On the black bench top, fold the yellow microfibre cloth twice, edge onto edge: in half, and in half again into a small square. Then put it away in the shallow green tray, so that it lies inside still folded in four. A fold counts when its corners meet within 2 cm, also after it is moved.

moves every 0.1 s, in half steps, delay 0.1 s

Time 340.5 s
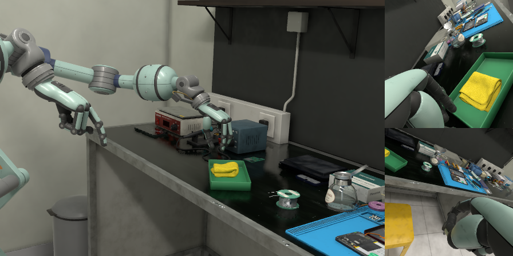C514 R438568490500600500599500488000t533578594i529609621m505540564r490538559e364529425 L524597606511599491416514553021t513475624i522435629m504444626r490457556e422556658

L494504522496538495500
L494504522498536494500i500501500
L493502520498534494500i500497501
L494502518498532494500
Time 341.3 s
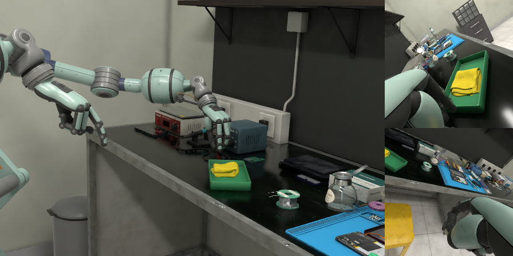C514 R438568490500600500599500488000t533578594i529609621m505540564r490538559e364529425 L524599613511598482447521582021t513475624i522434629m504444626r490457556e425557651

Li500503500
Li500505499
hold
Lt500504501i499495500m501503497
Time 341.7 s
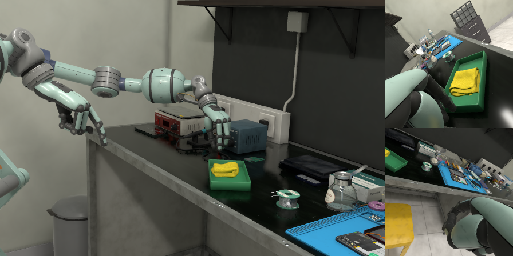C514 R438568490500600500599500488000t533578594i529609621m505540564r490538559e364529425 L524599613511598482447521582019t513475624i522437628m504444626r490457556e425557651

Lt500515502i498479501m501512485r500501502
Lt502525501i497469499m502515466r500502505
Lt503528499i496467496m503508457r500501506
Lt502520498i495477495m502500468r500500507
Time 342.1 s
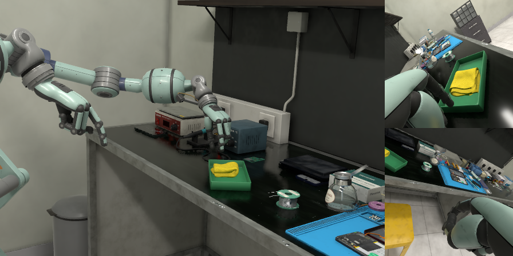C514 R438568490500600500599500488000t533578594i529609621m505540564r490538559e364529425 L524599613511598483447521582043t514494626i519412628m506460599r490458559e425557651

Lt501513497m500498487r500501505
Lm499499496r500502504
Lm499499497r500501502
Lt500496501i500502501
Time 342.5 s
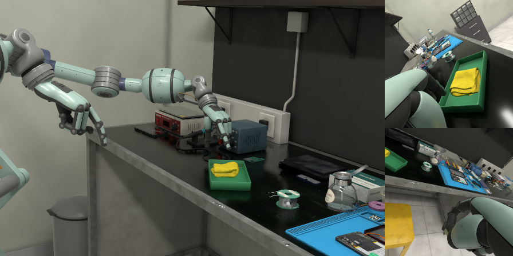C514 R438568490500600500599500488000t533578594i529609621m505540564r490538559e364529425 L524599613511598483447521582070t515511623i515395624m506458576r490460566e425556651

L494496496500494500500t500491501i500505501m500499499
L498496490503488501500t500489501i500508501
L504496483503478503500t500489500i500509500
L507494475504470505500t500490500i500510500
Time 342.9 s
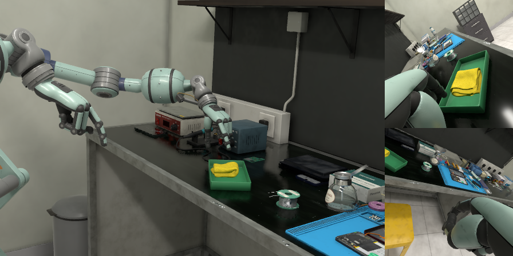C514 R438568490500600500599500488000t533578594i529609621m505540564r490538559e364529425 L525599612511598484442519579057t516501624i515403625m506456574r490460566e425557652

L507492471504464505500t500489500i500510500
L511490469506462504500t500489500i500510500
L512490471507460506500t500489500i500510500e523480462
L511492469505460507500t500489500i500511500
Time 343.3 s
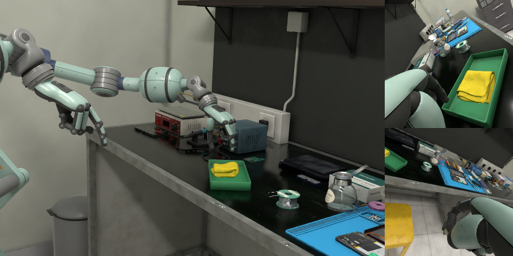C514 R438568490500600500599500488000t533578594i529609621m505540564r490538559e364529425 L528598606510599491423514562037t515488624i515416625m506456574r490460566e426555651

L510494472504462505500t500491500i500511500
L509496470504462505500t500492500i500511500
L510498472505460507500t500491500i500511500
L507502475503460507500t500497499i500504499
